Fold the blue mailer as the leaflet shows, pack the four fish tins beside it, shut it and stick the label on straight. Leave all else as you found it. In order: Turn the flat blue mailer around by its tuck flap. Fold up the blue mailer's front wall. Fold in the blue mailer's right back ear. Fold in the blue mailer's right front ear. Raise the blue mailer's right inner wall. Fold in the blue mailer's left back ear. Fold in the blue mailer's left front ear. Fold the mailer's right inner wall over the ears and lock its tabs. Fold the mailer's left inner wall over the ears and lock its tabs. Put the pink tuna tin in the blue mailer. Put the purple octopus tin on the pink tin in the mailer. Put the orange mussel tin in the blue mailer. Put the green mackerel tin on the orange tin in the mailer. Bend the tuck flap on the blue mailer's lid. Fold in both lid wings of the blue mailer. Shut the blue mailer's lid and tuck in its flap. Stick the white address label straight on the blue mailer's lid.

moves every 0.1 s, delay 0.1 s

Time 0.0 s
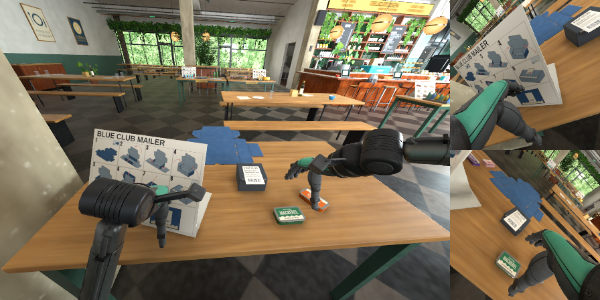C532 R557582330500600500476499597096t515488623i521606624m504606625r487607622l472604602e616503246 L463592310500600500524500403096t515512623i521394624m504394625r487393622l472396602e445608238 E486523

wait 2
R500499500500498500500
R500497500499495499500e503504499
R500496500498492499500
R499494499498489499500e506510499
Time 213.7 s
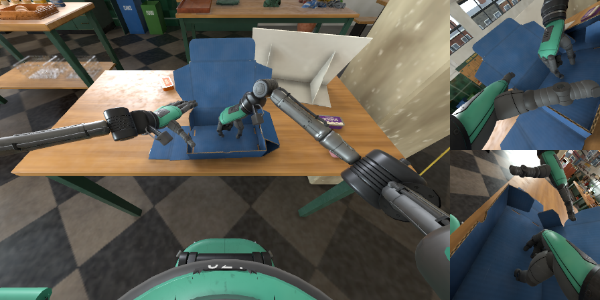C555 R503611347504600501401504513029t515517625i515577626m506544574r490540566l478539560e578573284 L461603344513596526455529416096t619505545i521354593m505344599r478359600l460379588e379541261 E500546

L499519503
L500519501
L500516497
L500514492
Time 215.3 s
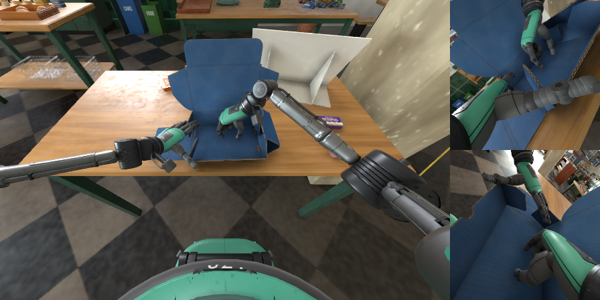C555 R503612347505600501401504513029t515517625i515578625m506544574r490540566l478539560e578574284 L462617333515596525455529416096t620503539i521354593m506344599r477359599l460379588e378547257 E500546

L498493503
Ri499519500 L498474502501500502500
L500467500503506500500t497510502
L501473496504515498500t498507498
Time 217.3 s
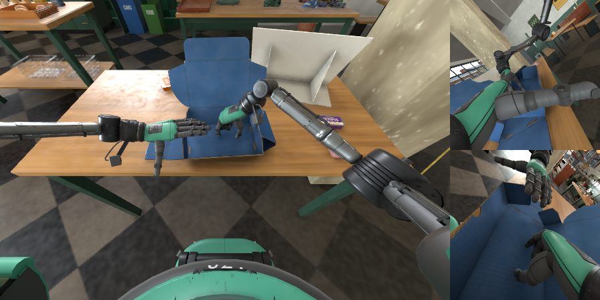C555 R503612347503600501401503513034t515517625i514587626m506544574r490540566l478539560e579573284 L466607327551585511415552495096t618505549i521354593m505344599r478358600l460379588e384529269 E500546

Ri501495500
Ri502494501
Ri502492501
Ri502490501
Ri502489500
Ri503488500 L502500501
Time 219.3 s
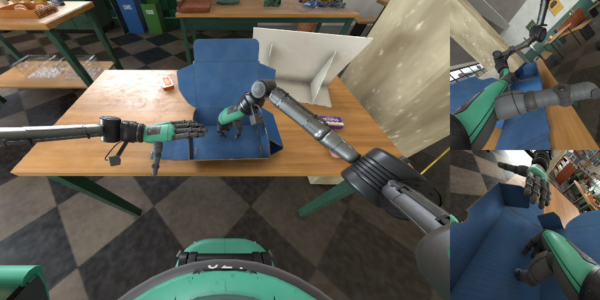C555 R502612347505600500401505513022t515517625i517564624m506544574r490540566l478539560e579573284 L463611329552584512415553494096t618505549i521354593m505344599r478358600l460379588e383535267 E500546

Ri498513503 L499513510e505511506
Ri498515502 L500511513e507510509
Ri498517502 L499510515e507509509
Ri498519502 L499509515
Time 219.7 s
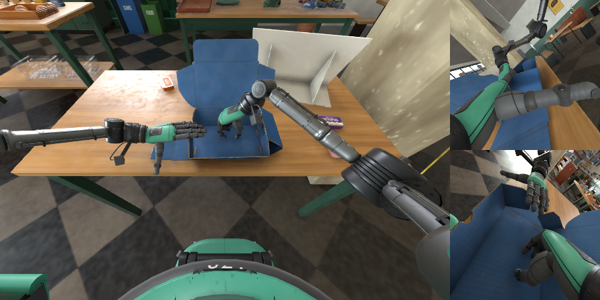C555 R503612347505600500401505513023t515517625i517566624m506544574r490540566l478539560e579573284 L462615333552584512416553494096t618505549i520354592m505344599r478358600l460379588e385539270 E500546

Ri497520502 L499502513
Ri497522501 L499490509
Ri497524501 L499485510
Ri497525501 L498488515
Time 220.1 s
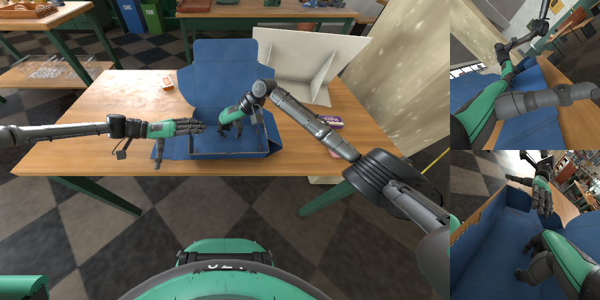C555 R503612347505600500401505513024t515517625i516568624m506544574r490540566l478539560e579573284 L462612337552584513416553494096t618505549i521354593m505344599r478358600l460379588e386538272 E500546

Ri496526501 L498495521
Ri496527500 L498499525
Ri496529500 L499501520
Ri496529499 L499502511
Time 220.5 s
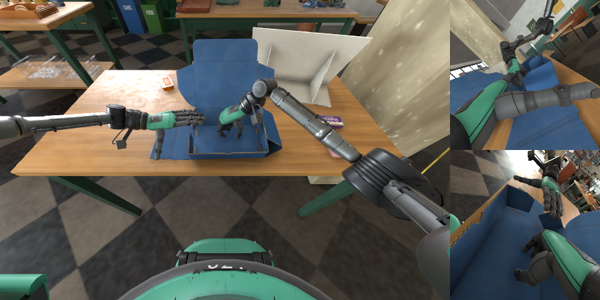C555 R503611347505600500401505513027t515517625i515573624m506544574r490540566l478539560e579573284 L461610345552584513416553494096t618505549i521354593m505344599r478358600l460379588e390539276 E500546

Ri497527499
Ri497528499
Ri500514499
Ri502502500
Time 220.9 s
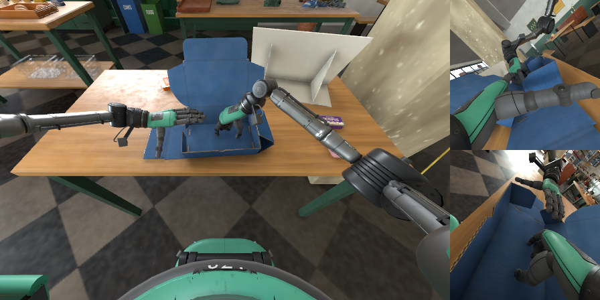C555 R503612347504600501401504513038t515517624i511597624m506544574r490540566l478539560e579573284 L461611345552584513416553494096t618505549i521354593m505344599r478358600l460379588e390539276 E500546

Ri502497501
Ri503493502 L499501501
Ri503489502
Ri504486502
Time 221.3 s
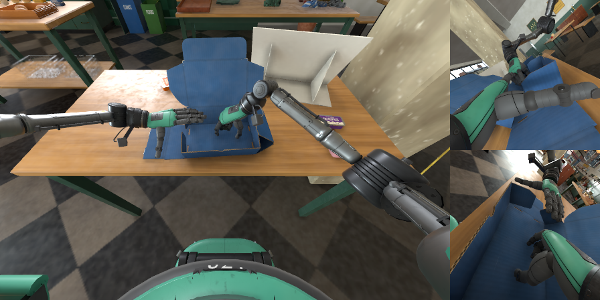C555 R503612347503600501401503514038t515517625i512595625m506544574r490540566l478539560e579573283 L461611345552584513416553494096t618505549i521354593m505344599r478358600l460379588e390539276 E500546

Ri504483502
Ri505480501
Ri505478501
Ri505475500
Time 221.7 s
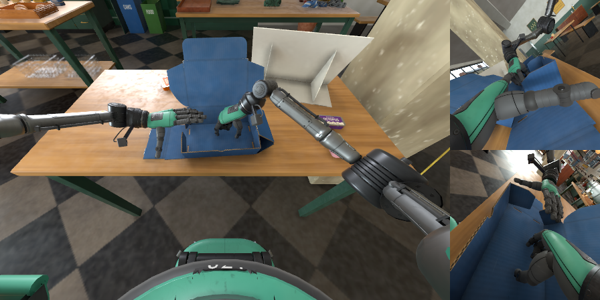C555 R502612347503600501401503514036t515517625i513592625m506544574r490540566l478539560e579573283 L461611345552584513416553494096t618505549i521354593m505344599r478358600l460379588e390539276 E500546

Ri505473499
Ri505472498
Ri503481497
L500501501
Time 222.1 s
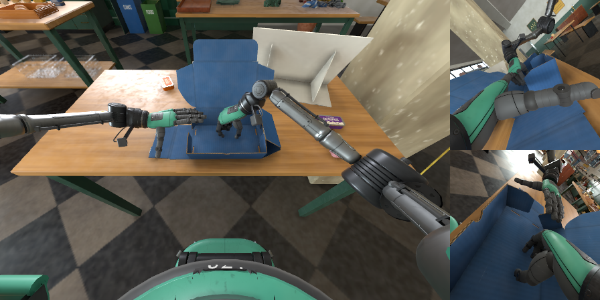C555 R502612347504600501401503514025t515517625i517570624m506544574r490540566l478539560e579573284 L461611345552584513416553494096t618505549i521354593m505344599r478358600l460379588e390539276 E500546

Ri500493499 L502501500500501500500
Ri500495500 L509502499500504500500
Ri499498501 L514504498500506500500
Ri499500501 L510508498
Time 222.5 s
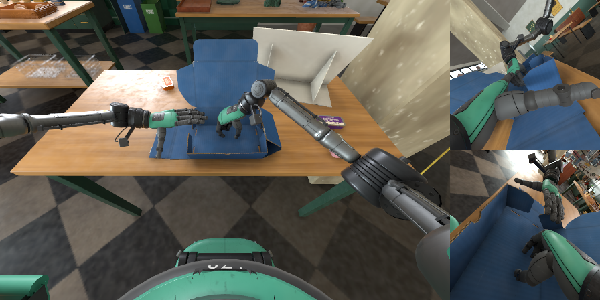C555 R502612347504600501401504513024t515517625i517568624m506544574r490540566l478539560e579573284 L464612344553584511415553498096t618505549i521354593m505344599r478358600l460379588e392539278 E500546

Ri499501502 L504510497
Ri499502502 L500509495
Ri499504502 L500508492
Ri499505501 L500508490
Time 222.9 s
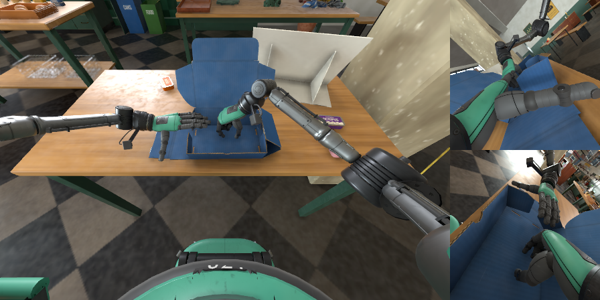C555 R502611347504600501401504513024t515517625i516569625m506544574r490540566l478539560e579573284 L465614342553584510416553499096t618505549i521354593m505344599r478358600l460378587e392541278 E500546

Ri499507501 L501508490
Ri499508501 L500509492
Ri499509501 L500511495
Ri498510501 L500514497
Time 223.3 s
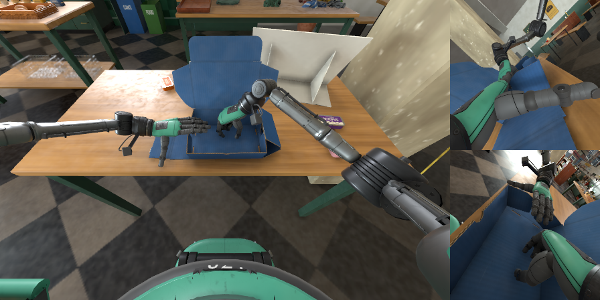C555 R502611347504600500401504513025t515517625i516570625m506544574r490540566l478539560e579573284 L465616339553584511416554499096t618505549i520354592m505344599r478358600l460378587e390541276 E500546

Ri498511501 L500515499
Ri498511501 L500513500l499501501
Ri498512501 Ll498502502
Ri498513501 L499510501
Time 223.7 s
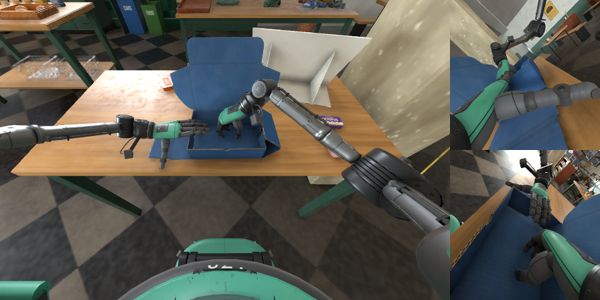C555 R502612347505600501401504513026t515517625i515572625m506544574r490540566l478539560e578573285 L465618338554584511416554500096t618505549i519353591m504344599r478358600l462376584e390543276 E500546

Li503501502
Ri498514502
Ri498515502 L499510500496500501500i502501501
Ri498516501 L499510498492500501500l498501501
Ri498517501 L499510496490500501500e506498506
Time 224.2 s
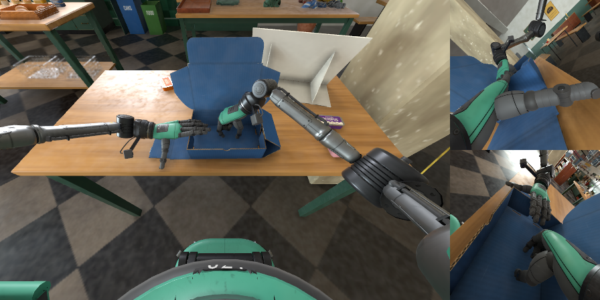C555 R503611347505600501401504513026t515517625i515573625m506544574r490540566l478539560e579573285 L465618338554584508416555498096t618505548i519352590m504344599r478358600l462375583e391543277 E500546

Ri498517500 L499510496489500501500i502500502l497502503
Ri498518500 L499510496489500501500i502500501
Ri498518500 L499510497488500501500i502500501
Ri498519500 L498511497488500501500i501502503l498503504
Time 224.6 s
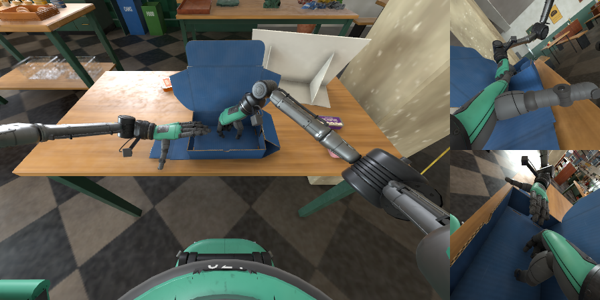C554 R503612347505600501401504513027t515517625i515574625m506544574r490540566l478539560e578573285 L465618336555584499417555493096t618505548i519351588m504344599r478358600l464373580e392542279 E500546

Ri498519500 L498512498487500501500
L498512499l497503504
Ri498520500 L498512500492499502500
Li501502503
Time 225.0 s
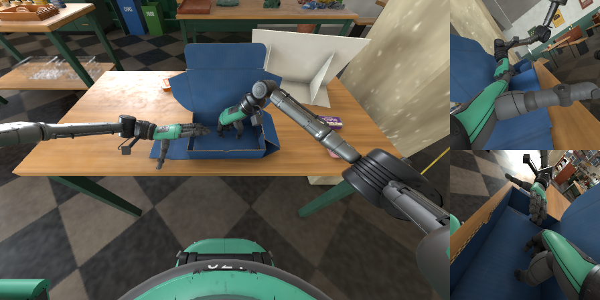C554 R503612347505600501401504513027t515517624i515574625m506544574r490540566l478539560e578573285 L465618334555583492417554489096t618505548i519351588m504344599r479358600l467372580e392542279 E500546

Ri498521500 Li501501502l497502503
Ri498521499
R500507501i498522499 Ll496502503
R502488495498502497500 L498513502i501502503
R504467491i498519499 L498514502
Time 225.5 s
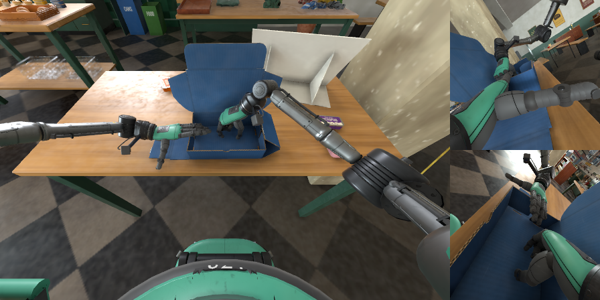C555 R504611346506600499401506514036t515517625i513591625m506544574r490540566l478539560e579573284 L465618333555583492417554489096t618505548i518350587m504344598r479358600l467371578e392542279 E500546

R504448492500502499500i500496501 L497514502i501501502l498502503
R504444494i502484501
R504444496i502483501 L498514501i501501502
R504451498
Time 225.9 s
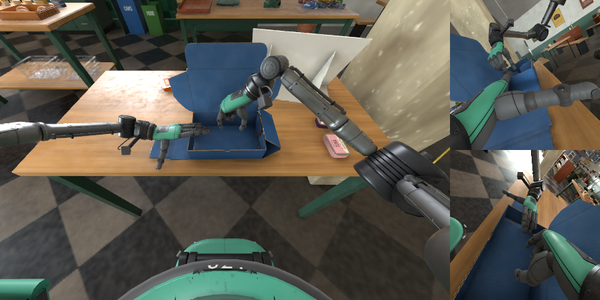C554 R505589342506600500401506516031t515517624i515581626m506544574r490540566l478539560e583567287 L465618334555583493417555489096t618505548i518349585m504344598r479358600l467371577e392542279 E500546

R502471500i500496500
Li501501502l499502503
hold
hold
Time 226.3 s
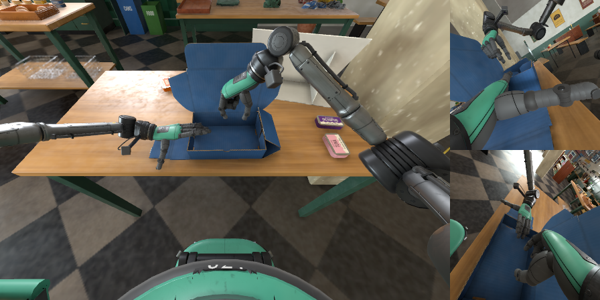C555 R506582341507600500401507516029t515517625i515577626m506544574r490540566l478539560e583564288 L465618334555583493417555490096t618505548i517349585m504344598r479358600l467370576e392542279 E500546

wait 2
Li501501502l499501502
R499502504
R499503506
hold
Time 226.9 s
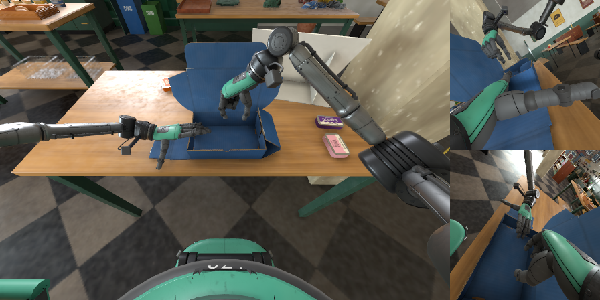C555 R506582342507600500401507516029t515517625i515577626m506544574r490540566l478539560e583564288 L465619334555583493417554489096t618505548i517348584m504344598r479358600l467369574e393542279 E500546

hold
Li501501502l500502503
hold
Rt500499500
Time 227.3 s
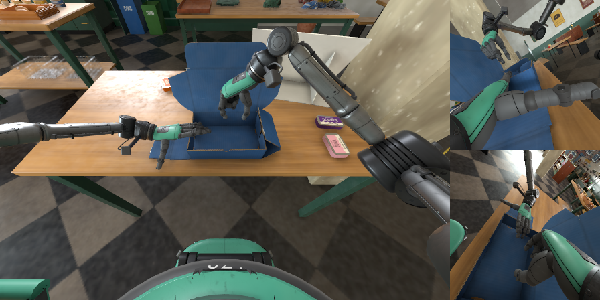C555 R506582342507600500401507516029t515517625i515577626m506544574r490540566l478539560e583564288 L465619334555583493417555489096t618505548i517348583m504344598r479358600l467369574e393542279 E500546

R508493502t500493500i500506500 Li501501502
R522482501499500499500t500488500i500512500
R538478502t500489500 Li501501501l500501502
R548484502499500500500
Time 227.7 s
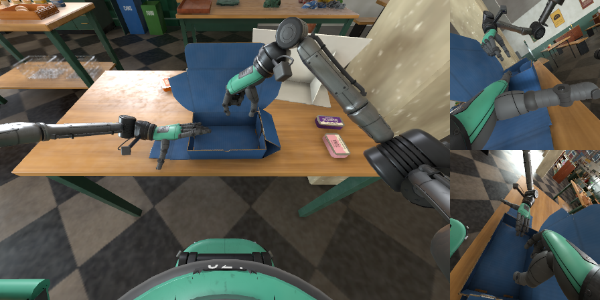C555 R514576342507600500401507516044t515507625i515588626m506544574r490540566l478539560e587561287 L465619334555583493417555489096t618505548i517348583m504343598r479358600l467369574e393542279 E500546

R553491503500499505500
R554495503501498510500
R548499503502497517500 Ll500502504
R538503504502497522500 Ll500501502
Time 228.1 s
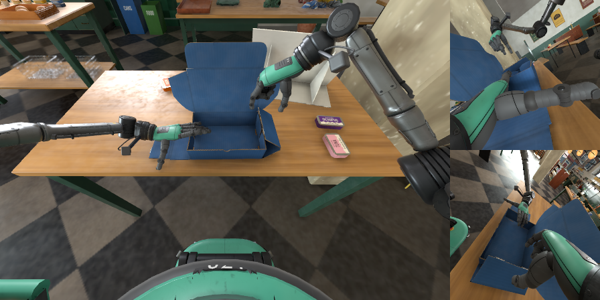C555 R534573342494600502401494513047t515504625i515589626m506544574r490540566l478539560e600562278 L465619334555583493417554489096t618505548i517348583m504343597r479358600l467368572e393542279 E500546

R531506504503496526500
R528507504504496526500e513516474
R527507503504496526500e508516477 Ll500502504
R526507503504496526500
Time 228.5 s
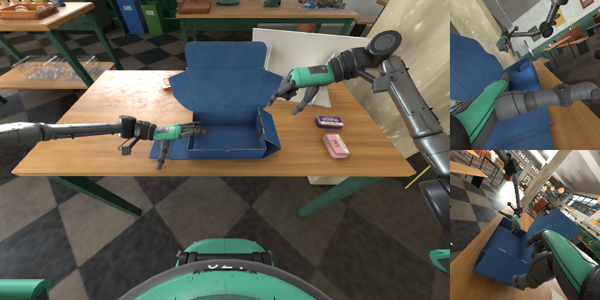C555 R545574343460591506409459506047t515504625i515589626m506544574r490540566l478539560e605568267 L465619333555583492417554489096t618505548i517348583m504343597r478358600l466367570e392542279 E500546

R526508503504496527500 Ll500501503
R526509504504496527500
R524512504503496526500
R520516504503495526500
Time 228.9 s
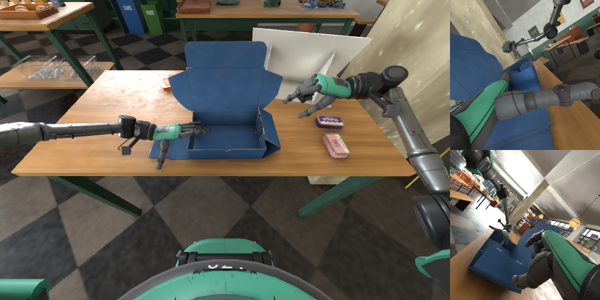C555 R554576343429570507430429499047t515504625i515589626m506544574r490540566l478539560e602576263 L465619334555583492417554489096t618505548i517348583m504343597r478358600l466367569e393542279 E500546

R507527503503496520500
R491540502502497513500
R477549501500498506500 Ll500501502
R472550502e483513502
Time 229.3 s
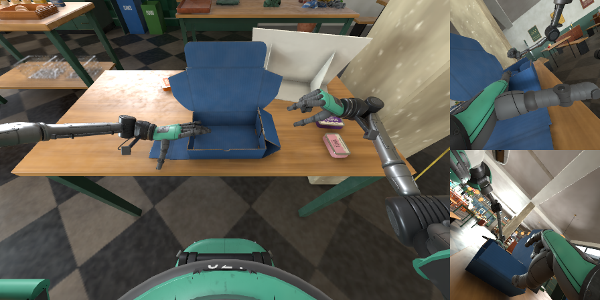C555 R553589343415553506447416493047t515504625i515589626m506544574r490540566l478539560e594582265 L465619334555583492417554489096t618506548i517348583m504343597r478358600l466367569e392542279 E500546

R478537502e489508501
R489518502
hold
R500501501 Ll500501502
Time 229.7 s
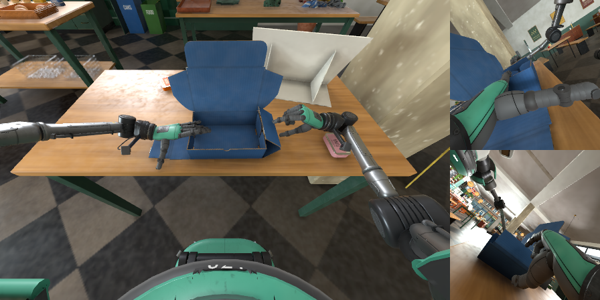C555 R547598343415553506447415493047t515504625i515589626m506544574r490540566l478539560e591584265 L465619333555583492417554489096t618506548i517348583m504343597r478358600l466367569e392542278 E500546

hold
hold
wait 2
R500500501 Ll500500501
hold
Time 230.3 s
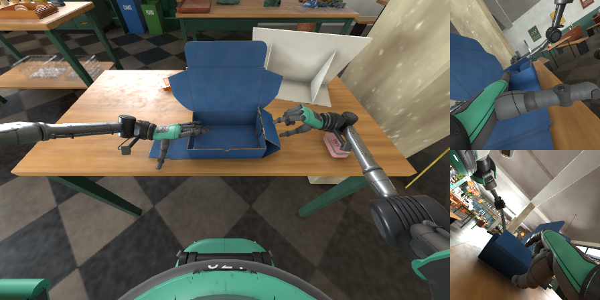C555 R547598343415553506447416494047t515504625i515589626m506544574r490540566l478539560e591584265 L465619333555583492417554489096t618506548i517348583m504343597r478358600l466366568e392542278 E500546

hold
hold
L499512499
L499514498l500501502
L499516498
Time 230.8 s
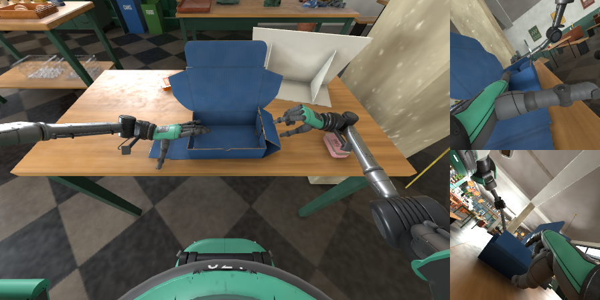C555 R547598343415553506447416494047t515504625i515589626m506544574r490540566l478539560e591584265 L465619334555583492417554488096t618506548i517348583m503343597r479358599l466365565e393542279 E500546

L499517498i501501502m501501501
L499517498i501501502
hold
Ll500501503
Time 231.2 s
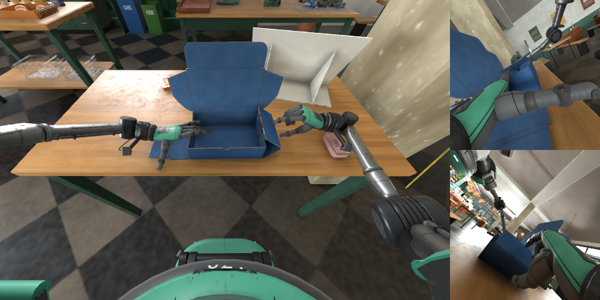C555 R547598343415553506447416494047t515504625i515589626m506544574r490540566l478539560e591584265 L465620333555583492417555489096t618506548i516347581m503343597r480357599l466365563e393543279 E500546

hold
L498512500
R496502502
R489503502
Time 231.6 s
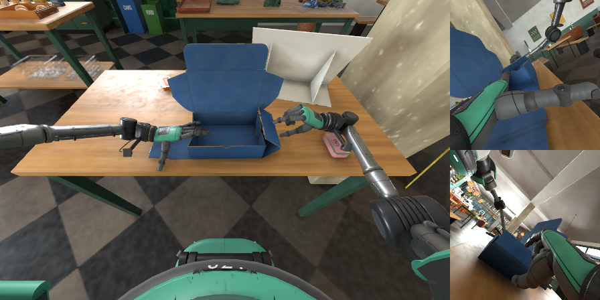C555 R547598343415553506447416494047t515504625i515589626m506544574r490540566l478539560e591584265 L465621333555583493417555489096t618506548i516348581m503343597r480357598l465364562e393543279 E500546

R482505501 Lm501501501l500501503
R480505501
R482501501
R486495501500501499500
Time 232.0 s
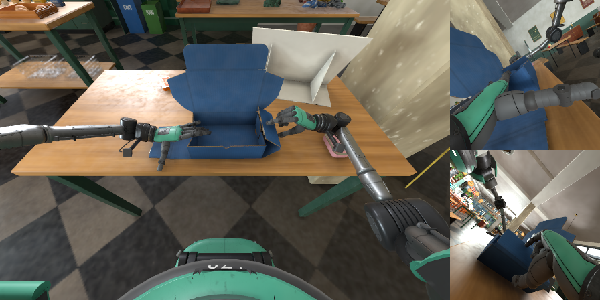C555 R540599343415553506447416494047t515504625i515589626m506544574r490540566l478539560e589586264 L465621333555583493417555489096t618506548i516347581m503343597r480356598l465364561e393543279 E500546

R488491502500501497500
R488491502500501494500 Ll500501502
R489493502500500494500
hold
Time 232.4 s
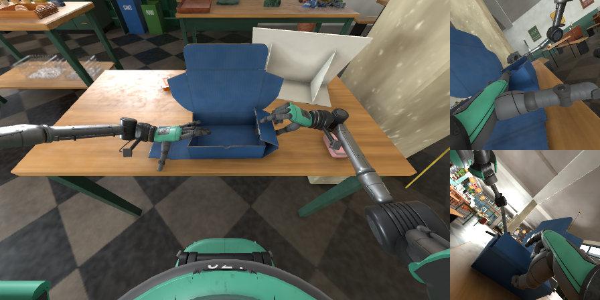C555 R536596342419558507441419494048t515503624i515589626m506544574r490540566l478539560e590586263 L465621333555583492417554489096t618506548i516347581m503343597r480356597l465364561e393543279 E500546

Rt500501500 Li501501502r499501501
hold
Rt500502500
R499501502499500499500t500500499i500499500
R496500502499500497500t500499500i500494500
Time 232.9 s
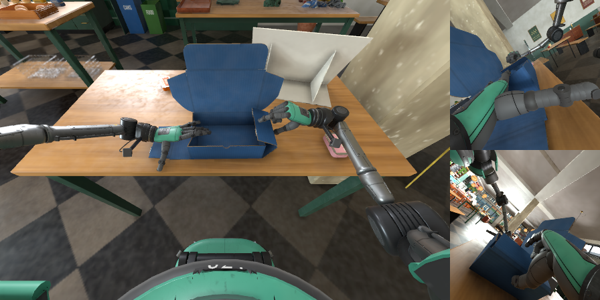C555 R535595342420559506441420494048t515504624i515589626m506544574r490540566l478539560e590586263 L465621333555583492417554489096t618506548i516347581m503343596r481355596l465364560e393543279 E500546

R493500502500501494500i500490500
R492500502500501492500i500490500
R492500502499501492500t500508501i500499500 Ll500500501
R492500502499501492500t501522499i502488498m500500498r500500498l501500498
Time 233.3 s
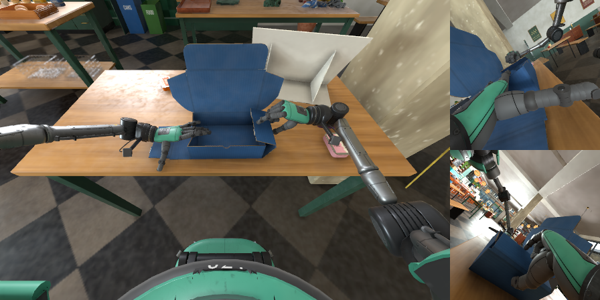C555 R533595343426566507433426495044t515503624i515579626m506544574r490540566l478539560e591585262 L465621333555583492417554489096t618506548i516347581m503343596r481355596l465364559e393543279 E500546

R492501502500501492500t502538495i503473494m500500497r500500497l501500497
R493502502500500492500t502535493i503472493m500500497r500500497 Lr499501501
R493502502500500492500t500498500i499510501m500500502r500500502l500500502
R492502502499500492500t499486502i497521504m500500502r500500502l500500502e506494502 Ll500501502
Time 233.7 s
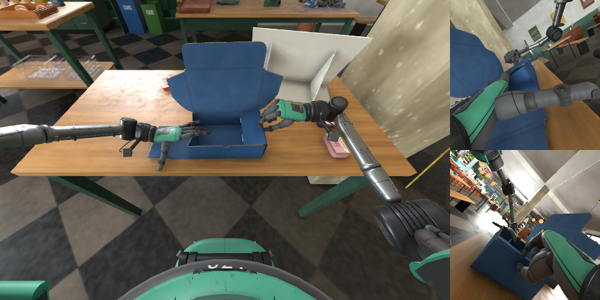C555 R531596343433574508425434495008t516529622i517560622m506544572r490540564l479539557e593584263 L465621333555583492417554489096t618506548i516347581m503343596r481354595l465363558e393543279 E500546

R492502501499501493500t499483502i497523503m500500502e505494501
R495502502500501495500t499489501i499506501m500500501l500500501
R499501502t500499500i500499500 Lr499501502
Rt500503500i500496500
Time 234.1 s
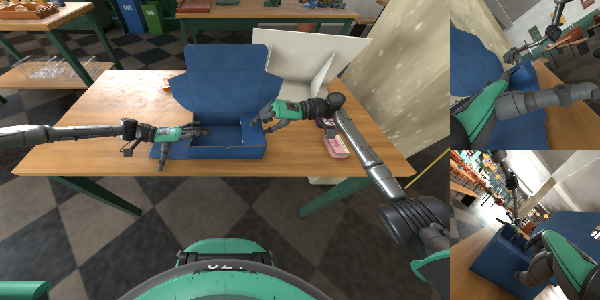C555 R529597343439579508421439496034t515512625i514579626m506544574r490540566l479539560e594583263 L465621333555583492417554488096t618506548i516347580m503343596r482353594l465363558e393544279 E500546

Ri500498500 Ll500500502
hold
R498501501499500495500t500501500
R496501502499501486500 Lr499502502l500501503
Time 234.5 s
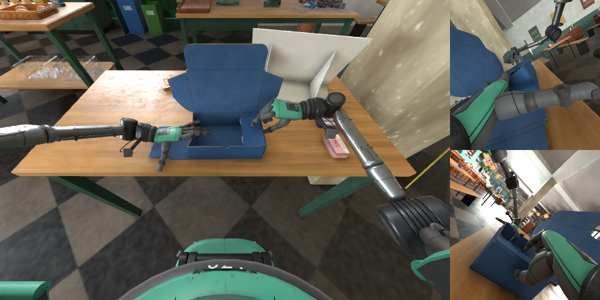C555 R529597343441580508420441496029t515516625i514577626m506544574r490540566l479539560e594582264 L465621333555583492417554488096t618506548i516347581m503343596r483353594l465362555e393544279 E500546

R494500502499502478500
R493501502499502475500
R493502503499502475500
R493503503499502475500
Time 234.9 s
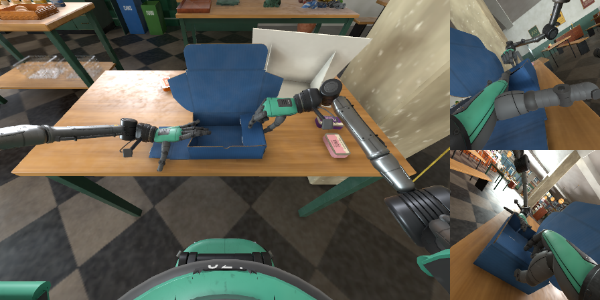C555 R528597343465593508406465499029t515516625i514577626m506544574r490540566l479539560e597578267 L465621333555583492417554489096t618506548i516347581m503343596r482354595l465362556e393544279 E500546

R494505503500502475500 Lr499501501l500500502
R495509502500502474500
R495511502499502475500i501499500 Lr499501502
R495512502499502475500 Li500501502r499502502
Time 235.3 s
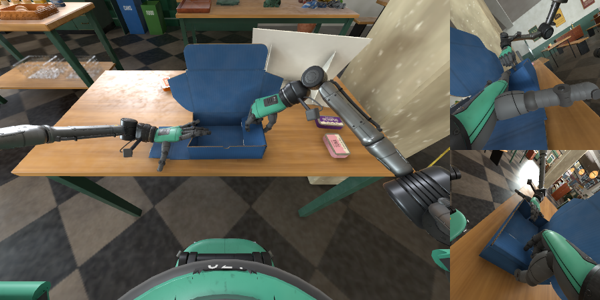C555 R527600344499600509400499502029t515516625i515577626m506544574r490540566l479539560e596572274 L465621333555583492417554488096t618506548i517347580m503343596r483354594l464362555e393544279 E500546

R496509502499502480500
R498505502500501489500 Lr499502502l500500502
hold
hold
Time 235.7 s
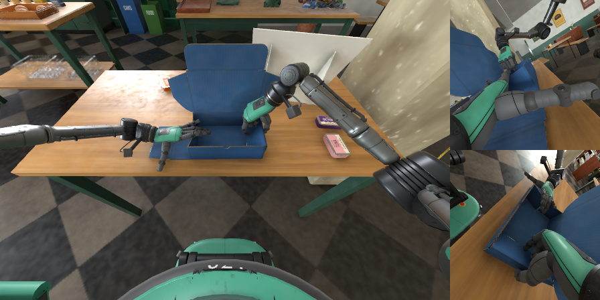C555 R527602344521597508402521504029t515516625i515576626m506544574r490540566l479539560e591569280 L465621333555583492417554488096t618506548i516347580m503342596r483354595l464362554e394544279 E500546

hold
Ri500500499
R499502501 Ll500500502
Lm501501501
Ri499500500
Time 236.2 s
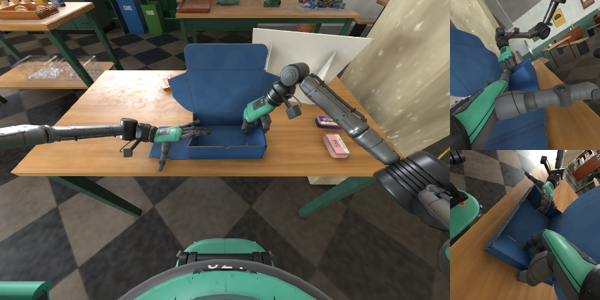C555 R527603344521597508402521504029t515516625i515577625m506544574r490540566l479539560e591569280 L465621333555583492417554488096t618506548i516347580m503342596r483354595l464362554e393544279 E500546

R500502501
hold
Ri500500501
Rt500503500i500501501
R502502502499500499500t500505500 Ll500500502
